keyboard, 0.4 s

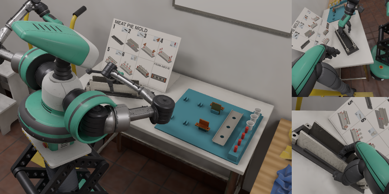R -152 1055 1381, 2 100 7, 11 -7 99, 33, tips 15 23 124, 24 72 125, 7 72 125, -10 40 64, -22 40 57. L -457 876 1540, -5 97 -24, -98 0 21, 96, tips 15 12 123, 21 -106 124, 4 -106 125, -13 -107 122, -28 -104 102. Base. Camera 1105, 1 63 78, 100 -2 0

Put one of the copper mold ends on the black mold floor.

R> d11 r47 s3 e1 x9 thumb 0 4 0 index 0 -5 0 middle 0 -5 0 ring 0 0 2 little 1 -2 3
